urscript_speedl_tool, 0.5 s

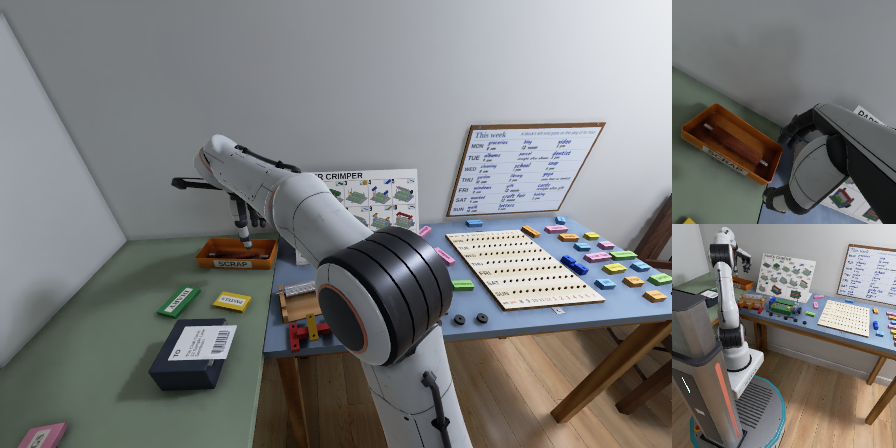R -242 427 622, -1 100 0, 3 0 100, 84, tips 21 14 177, 34 119 178, 9 119 178, -14 57 94, -30 56 85. Base. Camera 577, 0 54 84, 100 0 0

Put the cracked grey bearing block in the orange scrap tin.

speedl(in_tool([-0.207, -0.089, 0.000, 0.01, 0.00, -0.05]), a=5)
rq_move(97)
set_thumb([0.000, 0.000, 0.000])
set_index([0.000, 0.000, 0.000])
set_middle([0.000, 0.000, 0.000])
set_ring([0.000, 0.000, 0.000])
set_little([0.000, 0.000, 0.000])
set_base([0.000, 0.000, 0.000])
